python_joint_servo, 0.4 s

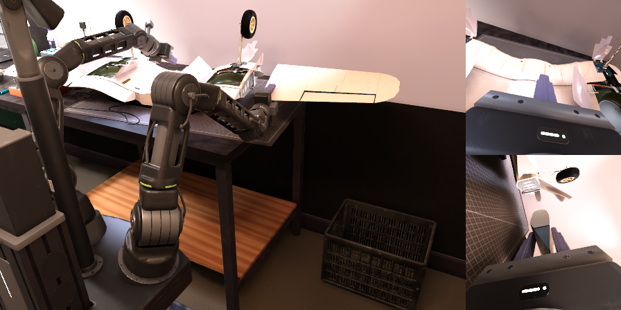R joints -49 28 -58 115 -25 -50 -70, 714 -175 744, 97 23 7, -7 1 100, 40. L joints 0 19 9 72 -44 38 25, 746 282 802, 82 10 -56, 12 -99 0, 0. Torso joints 315. Camera -498 -796 1249, 73 48 -48, 53 -85 -5
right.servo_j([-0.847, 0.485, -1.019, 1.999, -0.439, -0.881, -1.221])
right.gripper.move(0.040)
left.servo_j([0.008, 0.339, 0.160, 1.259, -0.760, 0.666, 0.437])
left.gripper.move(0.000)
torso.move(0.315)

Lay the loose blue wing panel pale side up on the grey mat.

right.servo_j([-0.891, 0.512, -1.011, 2.019, -0.361, -0.890, -1.283])
right.gripper.move(0.030)
